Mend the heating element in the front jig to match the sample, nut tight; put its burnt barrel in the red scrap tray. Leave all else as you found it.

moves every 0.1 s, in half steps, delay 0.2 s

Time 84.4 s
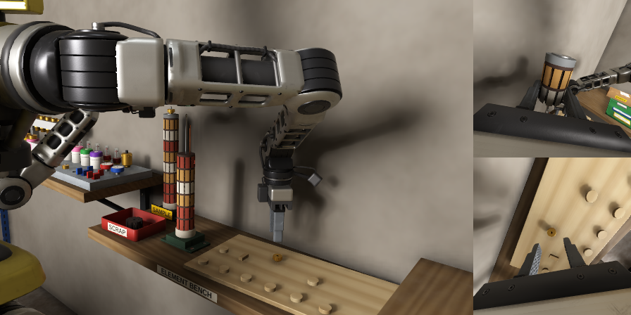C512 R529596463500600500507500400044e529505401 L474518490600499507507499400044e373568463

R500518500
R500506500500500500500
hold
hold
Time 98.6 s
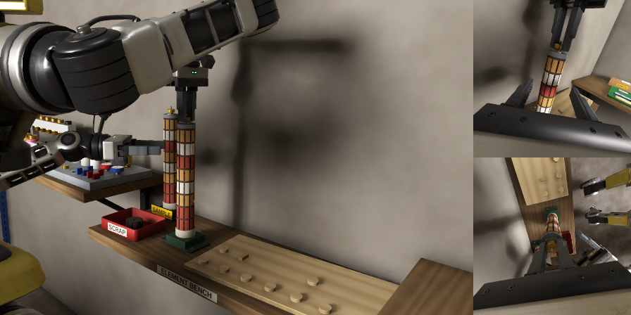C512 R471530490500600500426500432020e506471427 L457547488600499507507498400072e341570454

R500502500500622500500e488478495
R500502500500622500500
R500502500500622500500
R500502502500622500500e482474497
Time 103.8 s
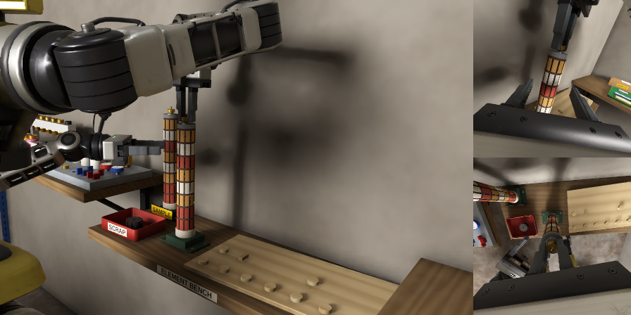C512 R471531490500600500575500434019e509479428 L457547488600499507507498400072e341570454

R500500500500622500500
R500500500500622500500e492480498
R500500502500622500500
R500500502500622500500
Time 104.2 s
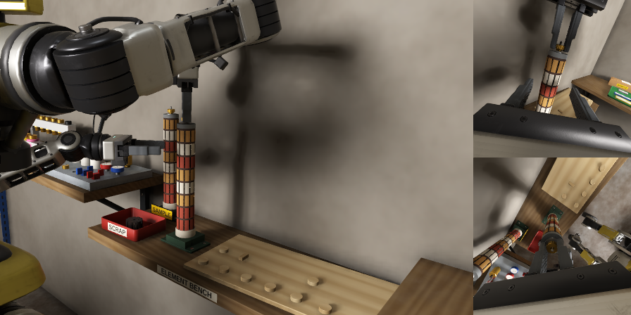C512 R471531490500600500484500401019e507475427 L457547488600499507507498400072e341570454

R500500500500622500500
R500500500500622500500e490476496
R500500500500622500500
R500500500500622500500
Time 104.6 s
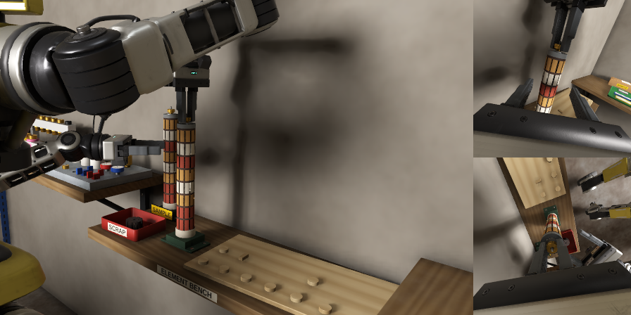C512 R471531490500600500419500441019e506471427 L457547488600499507507498400072e341570454

R500500500500622500500
R500500500500622500500
R498500502500622500500e482472497
R500500502500622500500
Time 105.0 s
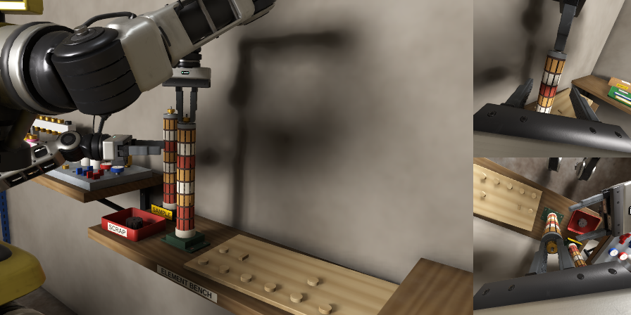C512 R471531490500600500407500537019e504467426 L457547488600499507507498400072e341570454

R500500500500624500500
R500500500500624500500
R500500500500622500500
R500500500500622500500e472470497
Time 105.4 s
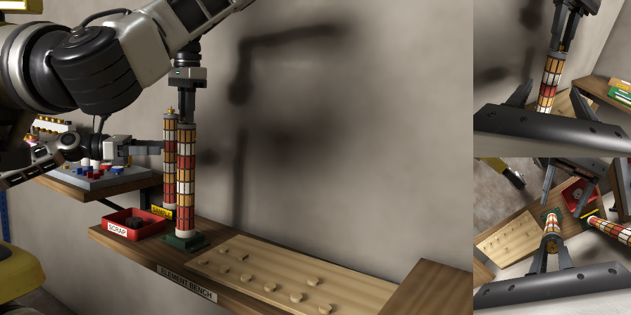C512 R471531490500600500461500592019e500461425 L457547488600499507507498400072e341570454

R500500500500622500500
R500500500500622500500
R500500500500622500500
R502500500498616500500
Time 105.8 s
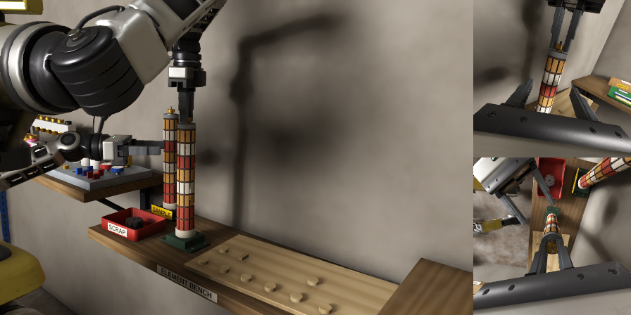C512 R471531490499600500547500588019e494455424 L457547488600499507507498400072e341570454

R500500500498584500500
R500500500500550500500e476486501
R500500500500522500500
hold
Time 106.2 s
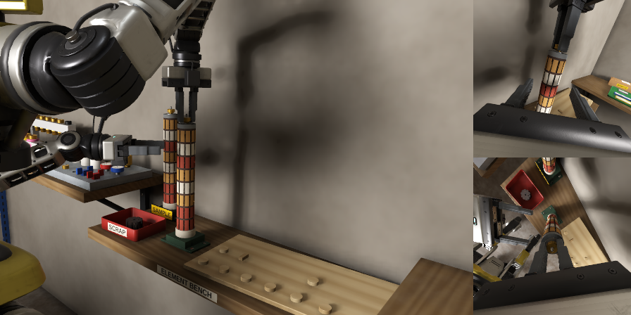C512 R471531490500600500590500543019e488451424 L457547488600499507507498400072e341570454

hold
R500500500500500500511
hold
hold
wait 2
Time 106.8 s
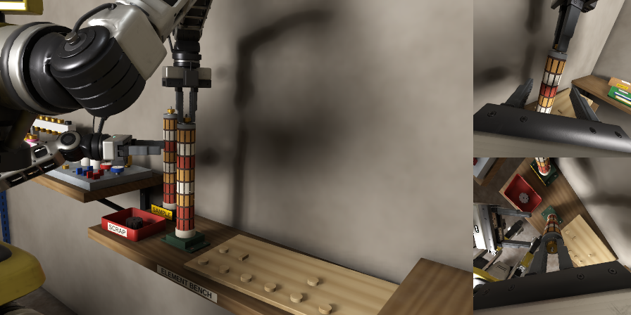C512 R471531490500600500592500540019e488451424 L457547488600499507507498400072e341570454

hold
R500500500500492500500
R500500500500450500500
R500500500500404500500
